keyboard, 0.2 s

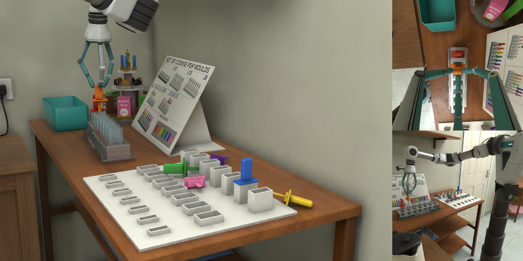R -322 229 1519, -6 99 11, 99 8 -12, 17, tips 0 -19 200, 16 10 199, -4 5 196. Base. Camera 419, 0 25 97, 100 0 0

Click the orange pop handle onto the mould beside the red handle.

> f16 x15 thumb 0 1 -1 index 1 0 0 middle -1 -1 -1
